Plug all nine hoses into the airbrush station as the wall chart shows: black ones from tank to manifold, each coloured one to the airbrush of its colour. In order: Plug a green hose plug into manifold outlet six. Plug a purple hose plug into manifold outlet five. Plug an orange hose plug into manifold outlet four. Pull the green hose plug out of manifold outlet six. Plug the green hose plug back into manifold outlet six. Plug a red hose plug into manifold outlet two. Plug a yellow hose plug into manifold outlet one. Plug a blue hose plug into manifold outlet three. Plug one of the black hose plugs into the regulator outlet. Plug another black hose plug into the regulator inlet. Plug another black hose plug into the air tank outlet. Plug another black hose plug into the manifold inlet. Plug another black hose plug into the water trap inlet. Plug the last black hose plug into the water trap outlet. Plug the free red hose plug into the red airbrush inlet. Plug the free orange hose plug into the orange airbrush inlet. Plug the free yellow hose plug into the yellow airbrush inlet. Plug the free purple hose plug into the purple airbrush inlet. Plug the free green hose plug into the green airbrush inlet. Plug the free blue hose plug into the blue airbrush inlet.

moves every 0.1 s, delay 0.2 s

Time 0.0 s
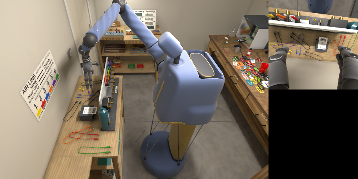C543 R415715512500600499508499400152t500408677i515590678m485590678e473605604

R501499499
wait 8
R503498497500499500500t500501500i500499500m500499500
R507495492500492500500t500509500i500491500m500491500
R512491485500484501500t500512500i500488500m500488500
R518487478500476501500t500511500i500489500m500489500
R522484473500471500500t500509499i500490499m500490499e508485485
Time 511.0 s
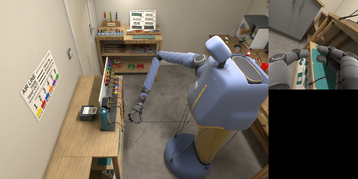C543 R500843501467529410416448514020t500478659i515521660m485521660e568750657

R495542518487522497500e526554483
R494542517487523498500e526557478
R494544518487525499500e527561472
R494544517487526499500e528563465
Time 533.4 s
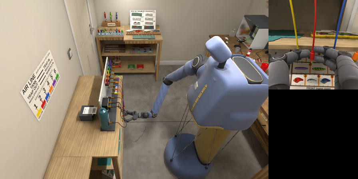C543 R467895559400508497497503600010t500480659i515510660m485514660e597812625

hold
hold
Ri500497499
hold
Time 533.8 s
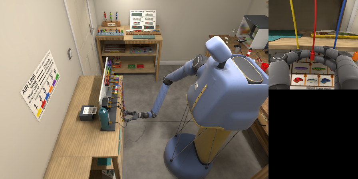C543 R467895559400508497497503600008t500481659i515510660m485514660e597812625

Rt500504498
hold
hold
hold
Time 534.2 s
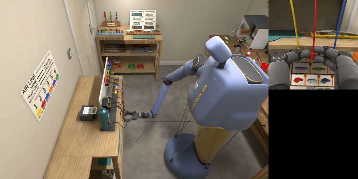C543 R467895559400508497497503600008t500481659i515510660m485514660e597812625

R502498500t500506498i500496498m500495498
R504497500t500511494i500491495m500491495
R507495500t500517491i500486492m500486493e500497503
R510494499t500519489i500485491m500485492e501497505
R513493499i500485491m500485492e504497506
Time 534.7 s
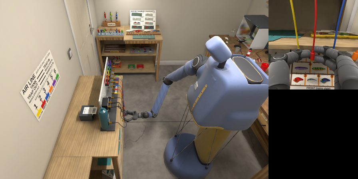C543 R468895559400508497497503600007t500482659i515510660m485513660e597812625

R514494499
R509495500
hold
hold
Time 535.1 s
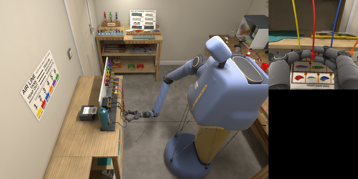C543 R473893560400508497497503600005t500484658i515509660m485513660e598810628

hold
R501498499
hold
hold
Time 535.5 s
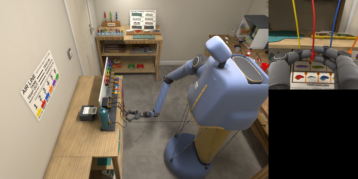C543 R474893560400508497497503600005t500484658i515509660m485513660e599810628

hold
hold
hold
hold
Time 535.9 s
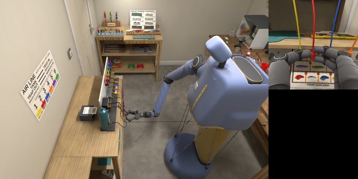C543 R474893560400508497497503600005t500484658i515509660m485513660e599810628

hold
hold
hold
hold
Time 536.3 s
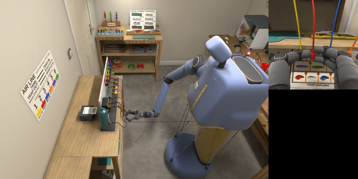C543 R474893560400508497497503600005t500484658i515509660m485513660e599810628

hold
hold
hold
hold
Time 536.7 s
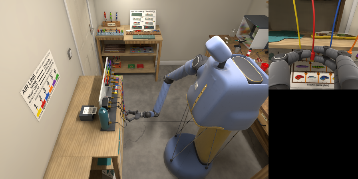C543 R474893559400508497497503600005t500484658i515509660m485513660e599810628

R511493500
R522486499
R533475499503494499500e512479531
R537466498507487498500e509461548
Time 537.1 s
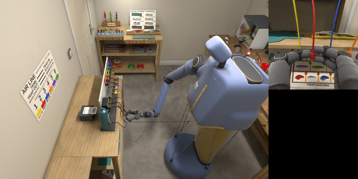C543 R475892560400508497497503600005t500484658i515509660m485513660e600810629

R532461499511480498500e504446557
R524460497513476498500e500437557
R518457497515473498500e497429555
R515453496517470499500e497422553
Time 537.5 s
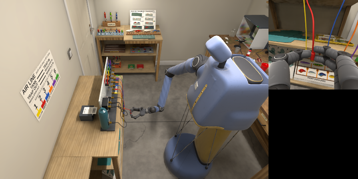C543 R489880559402512482482494598005t500484658i515509660m485513660e603796646

R512450495518469500500e502422548
R510450494517469500500e506426540
R508450494517470501500e506430533
R505450494516472502500
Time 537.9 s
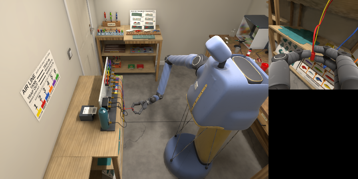C543 R496862557415521451447472580005t500484658i515509660m485513660e602766667

R503451493516473502500
R502450493516473503500
R501449493516473503500
R500450493515473503500
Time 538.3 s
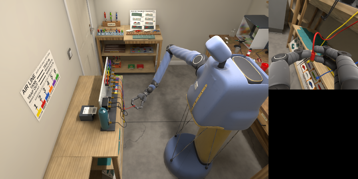C543 R499845554434531431426456551005t500484658i515509660m485513660e604741678

R499448492516474504500
R498450492516475505500e486472501
R497449491517475505500
R495448491518474506500
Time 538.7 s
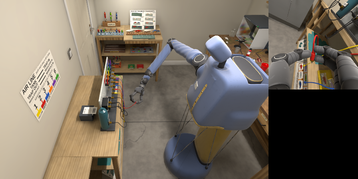C543 R500822550462547420418443506005t500484658i515509660m485513660e604726682

R494448491519475506500
R495450490519476506500
R494450490520476506500e452474484
R493450490522476506500
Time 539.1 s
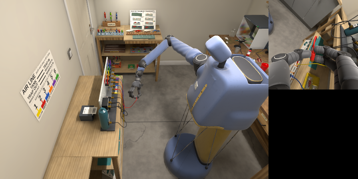C543 R500803547483563424429439465005t500484658i515509660m485513660e595717680

R493449490524475507500
R492448488525476507500
R491450488525476507500
R489453489525478506500e438451456
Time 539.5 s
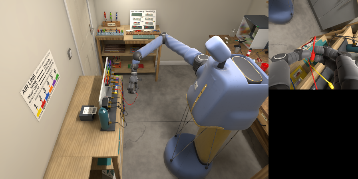C543 R498786544496579439450445433005t500484658i515509660m485513660e576706672

R487458490523481505500e444451453
R485461490522484504500e451448452
R481471491521487503500e458443450
R475482493520491501500e463437445
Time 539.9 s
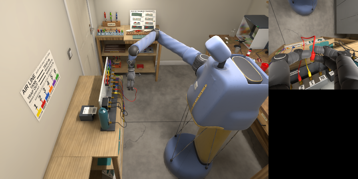C543 R494766541501596471484471406005t500484658i515509660m485513660e553687655

R471490495519493500500e468438442
R467494496516494501500e474445443
R462498497511497501500e481455450
R464500499506499501500e487466460
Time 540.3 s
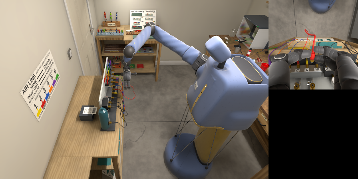C543 R484758539501600497500497400005t500484658i515509660m485513660e538663633

R471499501e494475473
R483498500e498484485
R493498499e500494495
Re500500500
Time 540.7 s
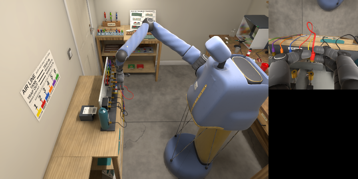C543 R471759538500600507503507400005t500484658i515509660m485513660e533647615

hold
hold
hold
hold
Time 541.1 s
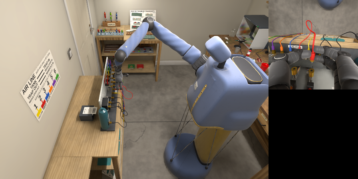C543 R468759538499600507503507400005t500484658i515509660m485513660e533645614

R501498498
hold
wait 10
R495499500499498500500e500494495
R488499501499497501500e500488490
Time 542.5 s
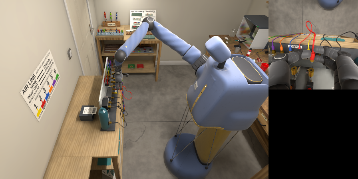C543 R468759538499600507503507400005t500484658i515509660m485513660e533645613

R486498500e498492490
R488499499500499501500e496500493
R491499499e496503495
R494498499
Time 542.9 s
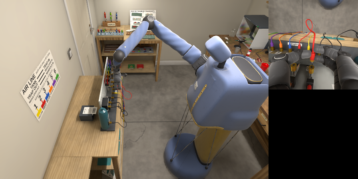C543 R463759538499600507505507400005t500484658i515509660m485513660e533641610

R496498499496500500500
R497498500492500500500
R499499501490500501500
R500499500491500501500
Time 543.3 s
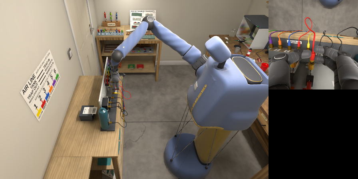C543 R460759538499600505506505400005t500484658i515509660m485512660e533642610

R500499499494500500500
hold
hold
hold
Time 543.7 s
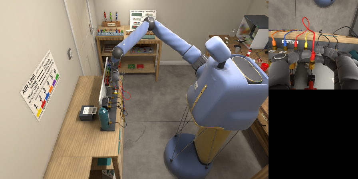C543 R460759538499600493506493400005t500484658i515509660m485513660e535646618

R498499499
R496499499
R495498499
R494498499501500500500
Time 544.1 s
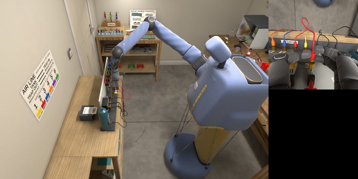C543 R459759538499600492506493400005t500484658i515509660m485513660e535646619

R495498500504498499500
R495498500508497499500
R496498498509500499500
R498499498509503500500
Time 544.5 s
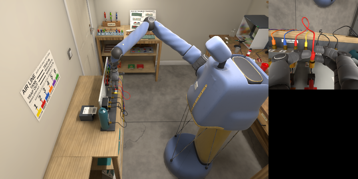C543 R458759538499600495507495400005t500484658i515509660m485513660e534646616

R499499498502504502500e497498494
R499499498496504503500
R499498500493501501500
R499498501494498499500
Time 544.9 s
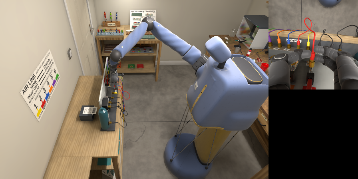C543 R458759538499600504505504400005t500484658i515509660m485513660e532643610

R500498500
R502498498
hold
hold
